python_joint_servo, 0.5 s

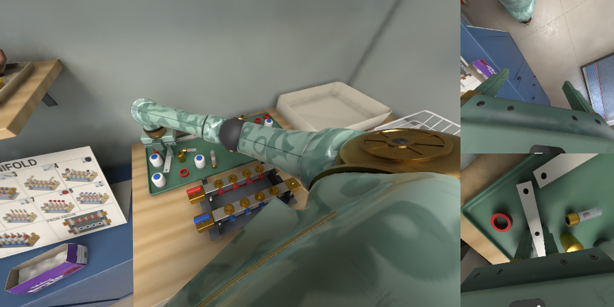R joints 65 10 -52 55 88 -119 -71, 582 -137 917, -1 -2 -100, -58 -82 2, 23. L joints 88 120 -68 137 -118 121 -173, 204 463 1123, 0 1 -100, -50 87 0, 110. Torso joints 377. Base. Head -42 50. Camera 110 -51 1409, 48 -43 -77, -67 -74 0
right.servo_j([1.137, 0.173, -0.916, 0.968, 1.531, -2.083, -1.239])
right.gripper.move(0.023)
left.servo_j([1.531, 2.087, -1.185, 2.387, -2.058, 2.109, -3.012])
left.gripper.move(0.110)
torso.move(0.377)
base.move(0.000, 0.000, 0.000)
head.move(-0.732, 0.872)

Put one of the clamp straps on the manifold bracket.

right.servo_j([1.137, 0.173, -0.915, 0.967, 1.531, -2.083, -1.240])
right.gripper.move(0.019)
base.move(0.000, 0.000, 0.001)
